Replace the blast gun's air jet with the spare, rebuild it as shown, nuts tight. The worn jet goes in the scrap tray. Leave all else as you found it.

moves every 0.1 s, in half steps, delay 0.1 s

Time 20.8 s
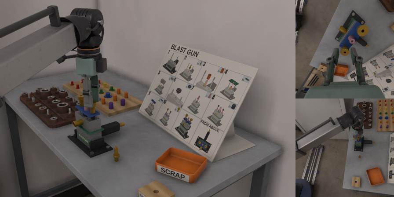C521 R458586468500600500534500594035e449533445

R500500500500654500500
R500500500500654500500
R500500500500654500500
R500500500500654500500
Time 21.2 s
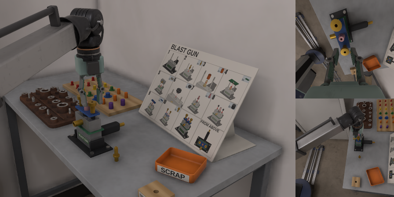C521 R458586468500600500595500532035e449533445

R500500500500654500500
R500500500500654500500
R500500500500654500500
R500500500502654501500
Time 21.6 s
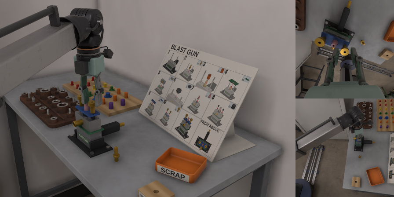C521 R458586468500600500585500447035e448533445

R500500500502654501500
R500500500500654500500
R500500500500654500500
R500500500500654500500
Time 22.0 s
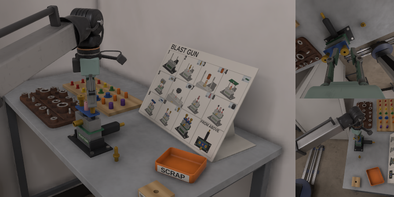C521 R458586468500600500512500401035e449533445

R500500500500654500500
R500500500500654500500
R500500500500646500500
R500500500500606500500
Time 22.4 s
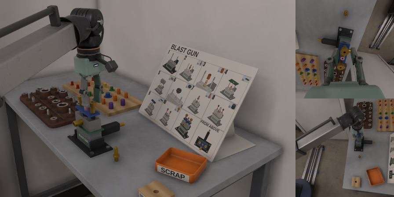C521 R458586468500600500431500428035e449533445

hold
R500500500500520500500
hold
hold
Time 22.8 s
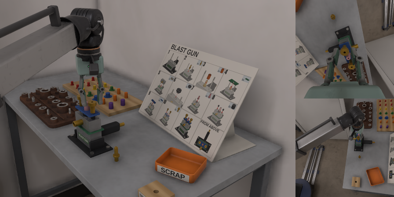C521 R458586468500600500406500466035e449533445

hold
R500500500500500500465
hold
hold
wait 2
